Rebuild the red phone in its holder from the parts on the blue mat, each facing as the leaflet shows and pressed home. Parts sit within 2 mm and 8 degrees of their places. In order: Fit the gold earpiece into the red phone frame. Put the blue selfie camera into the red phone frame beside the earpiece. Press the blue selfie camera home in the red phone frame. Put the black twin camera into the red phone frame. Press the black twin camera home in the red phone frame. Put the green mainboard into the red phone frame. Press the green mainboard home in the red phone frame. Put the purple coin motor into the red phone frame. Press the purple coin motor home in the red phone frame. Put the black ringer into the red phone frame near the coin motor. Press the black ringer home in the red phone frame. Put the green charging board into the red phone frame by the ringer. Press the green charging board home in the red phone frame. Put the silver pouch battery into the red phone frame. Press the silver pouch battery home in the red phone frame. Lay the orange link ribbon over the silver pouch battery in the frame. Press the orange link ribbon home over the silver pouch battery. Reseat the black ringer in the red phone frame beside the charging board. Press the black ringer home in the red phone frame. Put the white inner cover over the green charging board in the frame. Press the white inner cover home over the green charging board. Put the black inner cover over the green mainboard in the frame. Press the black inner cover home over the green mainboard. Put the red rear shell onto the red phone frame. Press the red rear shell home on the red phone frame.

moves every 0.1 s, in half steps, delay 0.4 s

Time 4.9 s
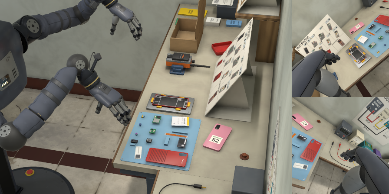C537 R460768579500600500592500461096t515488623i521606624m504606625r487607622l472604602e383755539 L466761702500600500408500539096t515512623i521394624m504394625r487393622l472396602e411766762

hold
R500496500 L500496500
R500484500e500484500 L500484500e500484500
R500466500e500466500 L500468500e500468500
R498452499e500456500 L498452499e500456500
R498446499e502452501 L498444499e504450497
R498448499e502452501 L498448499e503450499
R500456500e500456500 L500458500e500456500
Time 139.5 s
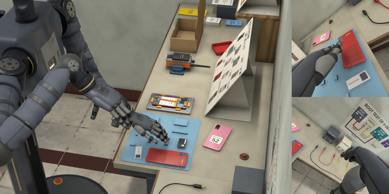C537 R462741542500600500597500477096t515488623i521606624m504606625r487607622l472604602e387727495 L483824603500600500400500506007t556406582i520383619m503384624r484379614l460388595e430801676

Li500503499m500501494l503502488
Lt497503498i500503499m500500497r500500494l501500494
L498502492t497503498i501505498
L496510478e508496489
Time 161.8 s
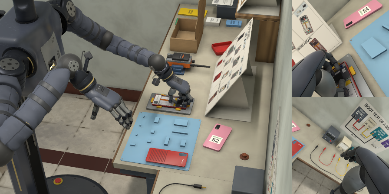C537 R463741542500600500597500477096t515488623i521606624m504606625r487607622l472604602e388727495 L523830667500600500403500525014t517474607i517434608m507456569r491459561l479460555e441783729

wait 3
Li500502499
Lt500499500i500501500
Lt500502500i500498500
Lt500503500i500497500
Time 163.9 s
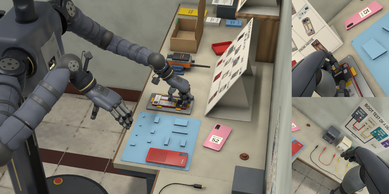C537 R462741542500600500597500477096t515488623i521606624m504606625r487607622l472604602e388727495 L523828667500600500403500525016t517475607i517432608m506456574r490460566l478461559e442782730

L500502504t500498500i501505500r500500501
L498502504499498502500t500498500
L499502502t500499500i500503500
L501504503t500498500
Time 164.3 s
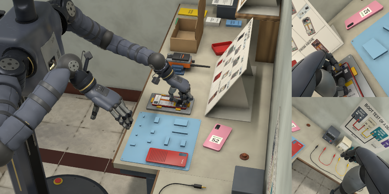C537 R462741542500600500597500477096t515488623i521606624m504606625r487607622l472604602e388727495 L524828668500600500403500525006t517469607i518438608m506456574r491460566l479461559e442782730

Lt500500499i500502499m500500499r500500499l500500499
L500504500t500499500i500500499m499500500r500501500l500500501
L500508500t500499499i500502499m500500499r500500499l500500499
L498514499m500500497r500500498l500499498
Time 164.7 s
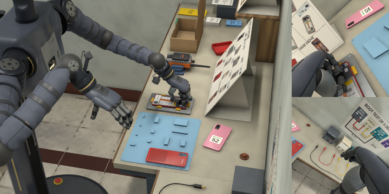C537 R462741542500600500597500477096t515488623i521606624m504606625r487607622l472604602e388727495 L524829669500600500403500524002t517466607i518441608m507456575r490460566l479461560e441782730

L498520499r500500497l500500497
L497528501i500498501m500500502r500500501l500500501
L496538500t500500501i499497502m500500502
L496542500m500500502
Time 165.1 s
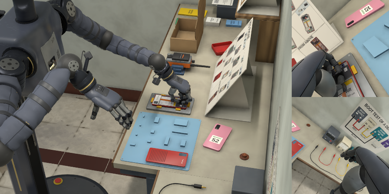C537 R462741542500600500597500477096t515488623i521606624m504606625r487607622l472604602e388727495 L524830669500600500403500524000t517465605i519443606m506456572r490460564l479461558e441782730

hold
Lt501500501i500499502m500500498r500500498l501500498
Lm500500497r500500497
Lt500500502m500500497r500500497l501500497
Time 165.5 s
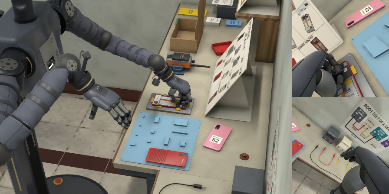C537 R461741542500600500597500477096t515488623i521606624m504606625r487607622l472604602e387727495 L524831669502600499403502524000t517464604i519443605m506456574r490460566l478461559e441783729

Lm500500497r500499498
Lt500501503
L496524500t501507510i498493511m500500499
L496508500t501522519i496477520m500500502r500500502l500500502
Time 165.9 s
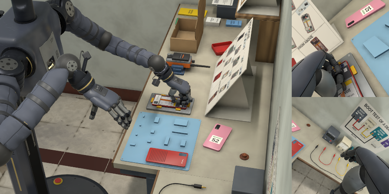C537 R461741542500600500597500477096t515488623i521606624m504606625r487607622l472604602e387727495 L524831669502600499403502524000t518463602i519443603m507456570r490460562l479461556e441783729

L496484500t499537521i496462521m500501504r500501503l500500503
L494470499503502504500t496540515i497461515r500501503e510484512
L494476486503510504500t499539504i499467503m500500503l500500502
L502472462500522500500t498515499i499466496r500500501
L495478432499536502500t500502500i500489498
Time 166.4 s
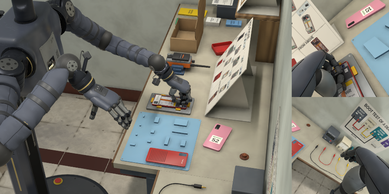C537 R462741542500600500597500477096t515488623i521606624m504606625r487607622l472604602e387727495 L524826668501600499403502524014t518473619i517431622m507457571r490460564l479461558e442782730

L490480413500546500500t500496501i500503501
L486486402500552500500t500496501i500508502
L487490398500556500500
L489494397500556500500t500499500
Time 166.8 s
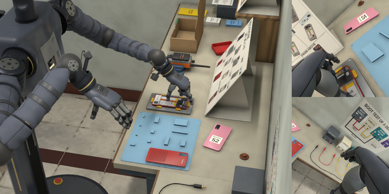C537 R463741542500600500597500477096t515488623i521606624m504606625r487607622l472604602e388727495 L523822663500600500406500535068t515509624i515395624m507457574r490460566l479461560e446780729

L489494397498556499500
L489496397498556499500
L488498399500556500500
L487498398500556500500
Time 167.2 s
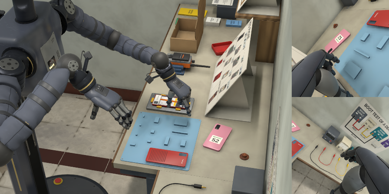C537 R462741542500600500597500477096t515488623i521606624m504606625r487607622l472604602e388727495 L520819642500600500427500568060t515504625i515402626m507457574r490460566l479461560e455779719

L488500399498556499500
L489504397497556501500
L488506399500554500500
L489506410500550500500
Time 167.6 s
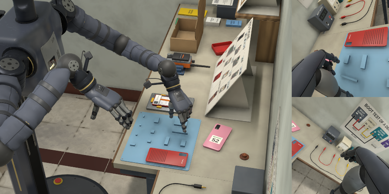C537 R462741542500600500597500477096t515488623i521606624m504606625r487607622l472604602e388727495 L518819619500600500461500592060t515504625i515402626m507457574r490460566l479461560e465777703

L490506425498544499500
L494510447498534499500
L496512469501524498500
L499510486501512498500
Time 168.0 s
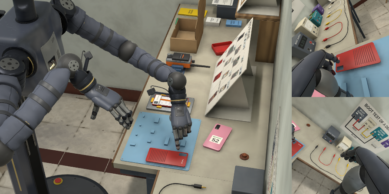C537 R463741542500600500597500477096t515488623i521606624m504606625r487607622l472604602e388727495 L515820595499600500506500600060t515504625i515402626m507457574r490460566l479461560e471772681

hold
hold
hold
hold
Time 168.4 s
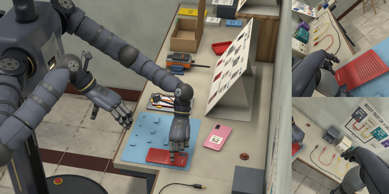C537 R462741542500600500597500477096t515488623i521606624m504606625r487607622l472604602e388727495 L514822587500600500524500597060t515504625i515402625m507457574r490460566l479461560e472767669

Li501499500m499500503
Lt500503500i503496500m499496520
Lt500506499i506494499m498478540
Lt500507498i507494499m500453544
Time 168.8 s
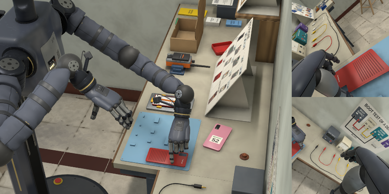C537 R462741542500600500597500477096t515488623i521606624m504606625r487607622l472604602e387727495 L514822587500600500524500597060t515504625i515402625m507457574r490460566l479461560e472768669

Lm500450527
Lm502463508
Lm501479501
Lm501490500
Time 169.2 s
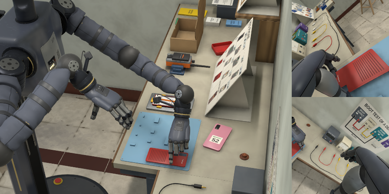C537 R462741542500600500597500477096t515488623i521606624m504606625r487607622l472604602e387727495 L514822587500600500524500597085t515510623i522397625m505423623r490460566l479461560e472768669

hold
hold
hold
hold
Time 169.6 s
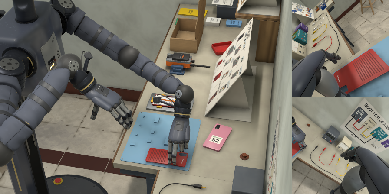C537 R462741542500600500597500477096t515488623i521606624m504606625r487607622l472604602e387727495 L514822587500600500524500597096t515512623i523395624m506395626r490460566l479461560e472768669

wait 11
L479512505t500492502i500505501m500505500
L460524511
L462530512i500504500m500504500
L477526506m500504500
L490522502m500504500
L497518501i501496498
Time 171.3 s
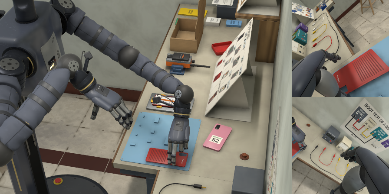C537 R463742542500600500597500477096t515488623i521606624m504606625r487607622l472604602e387727495 L510824588500600500524500597092t515506624i523401626m506398625r490460566l479461560e470771672

L500510500i501496498
Li501496498
Lt500498500i500493498m500501500
Lt500496501m500502500r500499498l500500498
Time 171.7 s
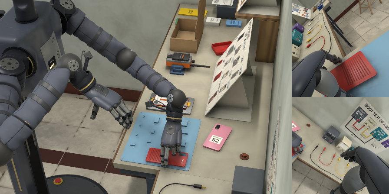C537 R462741542500600500597500477096t515488623i521606624m504606625r487607622l472604602e387727495 L507829589500600500524500597086t515504625i523405627m506402625r490460566l479461560e468774673

L500498500i500495499r500500497l500500497
L500480500
L502462501t500498500m500501500r500500497l500499498
L513458498l500499498
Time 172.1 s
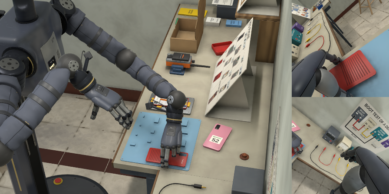C537 R462741542500600500597500477096t515488623i521606624m504606625r487607622l472604602e387727495 L507830589500600500524500597085t515503625i523403627m506403625r490460566l479461560e468774673

L526466494t500504499m500498500r500500504l500500503
L527484492i500502500m500498500
L522498493
L511502497i500503500
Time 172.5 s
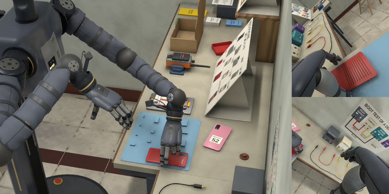C537 R462741542500600500597500477096t515488623i521606624m504606625r487607622l472604602e387727495 L507825589500600500524500597083t515500626i523399626m506404625r490460562l478460556e470772674

Lt500497500i500499500m500502500r500500499l501500500
Lt500500499i501501500m500500499r499500500
Lt500498500i501500500m500502500r500500499
L497504501t500502500i500501499m500499500r500500501
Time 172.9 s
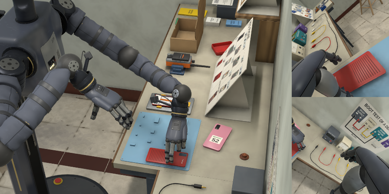C537 R463742542500600500597500477096t515488623i521606624m504606625r487607622l472604602e387727495 L512822587500600500524500597087t515504625i523402626m506403625r490460566l478461559e471769670

L479514505
L462524512
L462528512
L476526507
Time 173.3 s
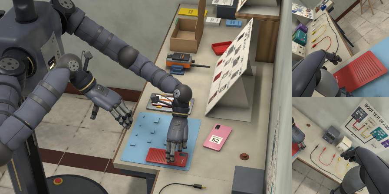C537 R462741542500600500597500477096t515488623i521606624m504606625r487607622l472604602e387727495 L512822587500600500524500597084t515502624i524402626m506404625r490460566l479461559e471769670

L490524502r500500499
L496518498
L498510499
hold
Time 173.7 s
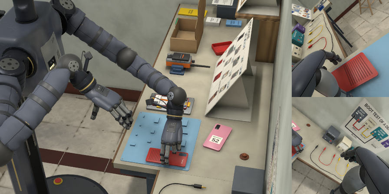C537 R462741542500600500597500477096t515488623i521606624m504606625r487607622l472604602e387727495 L506827589500600500524500597086t515504625i523402625m506403625r490460567l479461559e468774675

hold
Lt500496500i500505500m500504500
Lt500489500i500513500m500512500
Lt500489500i500513500m500512500
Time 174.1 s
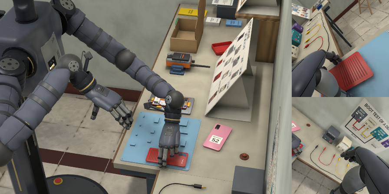C537 R463742542500600500597500477096t515488623i521606624m504606625r487607622l472604602e387727495 L505830589500600500524500597086t515504625i523402625m506403625r490460566l479461559e467775675

Lt500489500i500501500m500501500
Lt500498501i500501501m500501500
Lt500495501i500504501m500503500r500500498l500500498
Lt501492500i499509500m500507499r500500497
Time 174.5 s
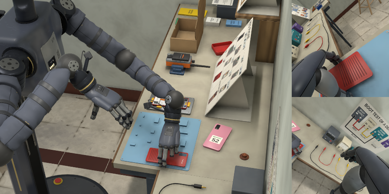C537 R462742542500600500597500477096t515488623i521606624m504606625r487607622l472604602e387727495 L505830589500600500524500597074t515498624i524411625m506407626r490460566l479461559e467775675

L502502501r500500497l500500497
Lt501492500r500500497
Lm500506500r500500497l501499498
Lr500500497l501499498
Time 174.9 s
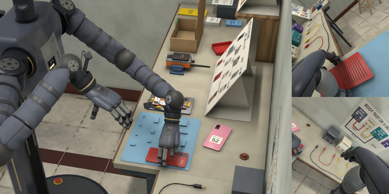C537 R462741542500600500597500477096t515488623i521606624m504606625r487607622l472604602e387727495 L505829589500600500524500597073t515495625i524409626m506406626r490460565l479461558e467775675

hold
Lr500500497l500500498
hold
L503494504r500499498l500500498
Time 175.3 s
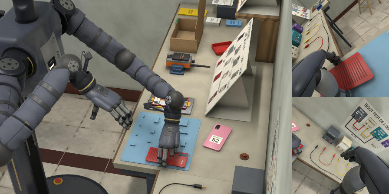C537 R462741542500600500597500477096t515488623i521606624m504606625r487607622l472604602e387727495 L505830589500600500524500597072t515496625i524411625m506407625r490460561l479460555e467775674

L502486505
L502478517e508494523
L502474530t501488500i500509500m500504500r499499499l500499499e510494537
L503476554
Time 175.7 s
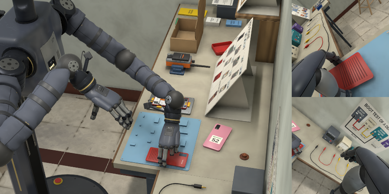C537 R462742542500600500597500477096t515488623i521606624m504606625r487607622l472604602e387727495 L505829589500600500524500597072t515496625i523411625m506407625r491460558l479460553e467775675

L504480573
L505486589r500498499
L506488596499498502500
L506490599
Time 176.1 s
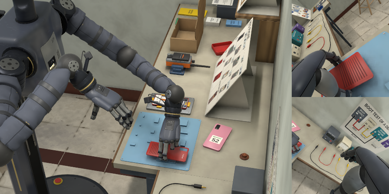C537 R463742542500600500597500477096t515488623i521606624m504606625r487607622l472604602e388727495 L506824595500600500524500597071t515496625i524411625m506410625r490459557l479459551e469774682

L506492599
L506496599
L506498599
L507498597500498500500
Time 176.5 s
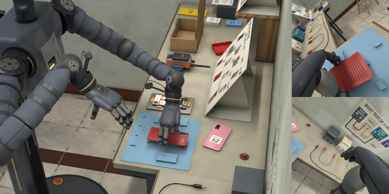C537 R463741542500600500597500477096t515488623i521606624m504606625r487607622l472604602e387727495 L507822615500600499523501597071t515496625i524411625m506410625r490457556l478459551e467775700

L506498599
L506500599
L506504599
L507506597
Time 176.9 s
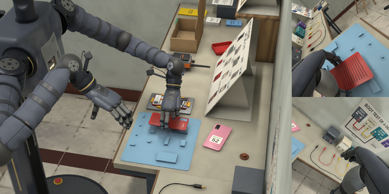C537 R463741542500600500597500477096t515488623i521606624m504606625r487607622l472604602e387727495 L509821639500600499522501597071t515496625i524411625m506410625r490457556l478459551e462774716

L507508594502498501500e477478551
L505508580
L503510563
L503512540
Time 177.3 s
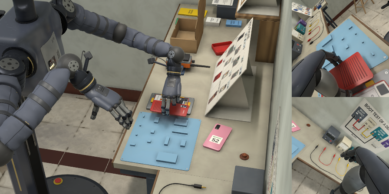C537 R462741542500600500597500477096t515488623i521606624m504606625r487607622l472604602e387727495 L510821658500600499522501598071t515496625i524411625m506410625r490457556l478459551e456771729

L502512522
L500508509
hold
hold
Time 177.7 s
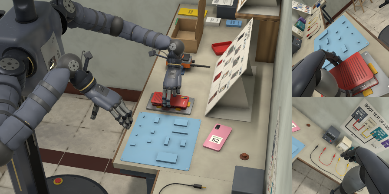C537 R462741542500600500597500477096t515488623i521606624m504606625r487607622l472604602e387727495 L511824672500600500521501598071t515496625i524411625m506410625r490457556l478459551e453768735

hold
L500508500498500495500
L500516500498500492500
L500514500
L500508500
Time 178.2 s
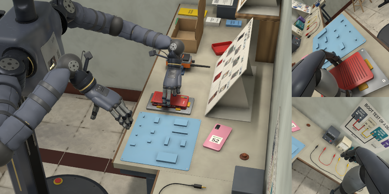C537 R462741542500600500597500477096t515488623i521606624m504606625r487607622l472604602e387727495 L511825673500600500521500598071t515496625i524411625m506410625r490457556l478459551e453768735

L501504498498500499500
hold
hold
hold
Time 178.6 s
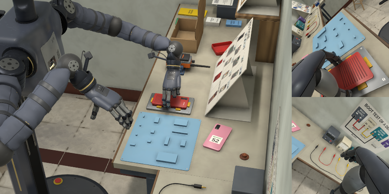C537 R462741542500600500597500477096t515488623i521606624m504606625r487607622l472604602e387727495 L511827673503600499521501598071t515496625i524411625m506410625r490457556l478459551e451769736

Lt500494500i499504500m500502500
Lt501500500i500501500m500501500
Lt500501500i500498500m500498500
Lt500502500i500497500m500497500
Lt500503500i500496500m500496500
hold
Li500497500r500502504l500500503
Lr500501503l500501503
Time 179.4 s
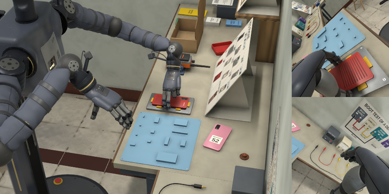C537 R462741542500600500597500477096t515488623i521606624m504606625r487607622l472604602e387727495 L511827673504600498521501598074t515498624i524410625m506409625r490457556l478459551e451769736

L499490502r500502506l501502506
L497476501r500500504l500502504
L500474500r500500504l500500503
L500486500r500500502l500500502
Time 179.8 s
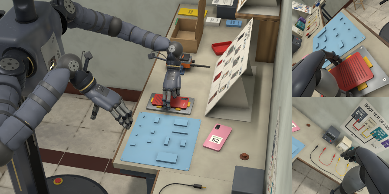C537 R462741542500600500597500477096t515488623i521606624m504606625r487607622l472604602e387727495 L511827673504600498521501598081t515501624i524405625m506406625r490458559l478459553e451769736

Lr500500502
hold
Lr500501502l501500501
Lt500491500i500509500m500508500
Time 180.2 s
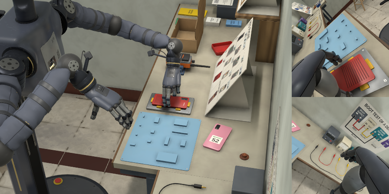C537 R462741542500600500597500477096t515488623i521606624m504606625r487607622l472604602e387727495 L511823673504600498521501598081t515501624i524405625m506406625r490459564l478460558e451768737

L501500498502500501500t500488500i500513500m500512500
Lt500488500i500513500m500512500
L504500497501500503500t500489500i500511500m500511500
Lt500497500i500505500m500505500
L503500499499502502500t500497500i500504500m500504500
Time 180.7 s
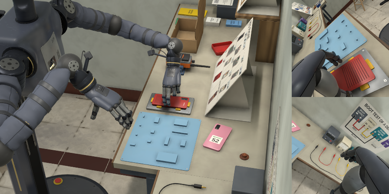C537 R462741542500600500597500477096t515488623i521606624m504606625r487607622l472604602e387727495 L511823673503600499521501598061t515492624i524416625m506415626r490460566l479461559e452768737

L503502499502502501500t500497500
L503502499502502501500t500499500i500501500
L503502499t500494499i500504500m500504499r500500498l500500499
L503500499501502503500t500498500i500501500m500502500r499500500l500501500
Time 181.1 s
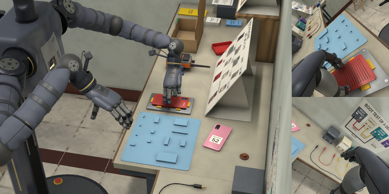C537 R463741542500600500597500477096t515488623i521606624m504606625r487607622l472604602e387727495 L512823673502600499522501598048t515486624i524423625m506422626r490460566l479461559e453768736

L503502499i500499500m500499500
L503502499m500498500r500500501l500500501
L501502498t500501500
L501502498
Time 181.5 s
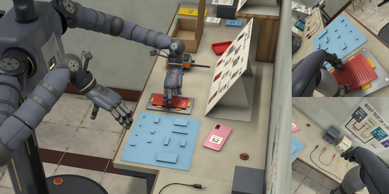C537 R462741542500600500597500477096t515488623i521606624m504606625r487607622l472604602e387727495 L513824672501600500523500597040t515481624i524426625m506426625r490460566l479461559e454768734

L500504500
L500506500
L500514500
L500522500
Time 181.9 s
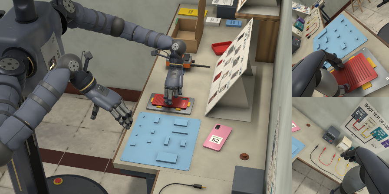C537 R462741542500600500597500477096t515488623i521606624m504606625r487607622l472604602e387727495 L513824672500600500523500597043t515482624i524424625m506424625r490460566l479461560e454768734

L499532502t499499500
L499544502501500503500
L499548502
hold
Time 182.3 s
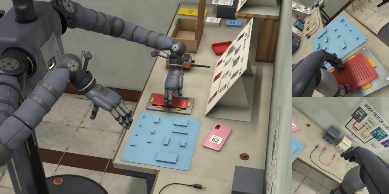C537 R462741542500600500597500477096t515488623i521606624m504606625r487607622l472604602e387727495 L513825672501600500523500597044t516483624i524425625m506425625r490460566l479461560e455769733

Lt500493500i499501501m500501500r500500499l500500499
Lt500489499i499503500m500503500r500500497l501500497
Lt500487499i499504500m500504500
L499536506t500490500i499500501m500500501
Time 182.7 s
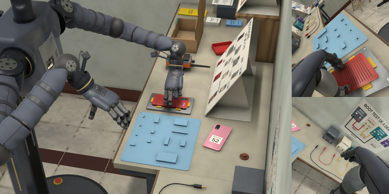C537 R461741542501600500597500477096t515488623i521606624m504606625r487607622l472604602e387727495 L513825672501600500523500597044t516485624i524426624m506425624r490460566l479461560e455769732

L499518506t499505502i499491502m500486502r500500501l500500501
L500506504t499522500i500473501m500471501r500500502
L499498502t500529498i500469499m500469500l500500502
L498484499t500525496i500471495m500475498r500500502
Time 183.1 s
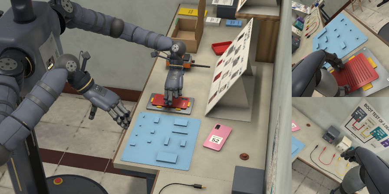C537 R461741542500600500597500477096t515488623i521606624m504606625r487607622l472604602e387727495 L513825672501600500523500597042t516484624i524426625m506428625r490460563l479461557e455769732

L501460498t500511498i500491498m500491499
L507444499t500503500i500499500m500498500
L515432497i500501500m500501500
L521424495m500501500
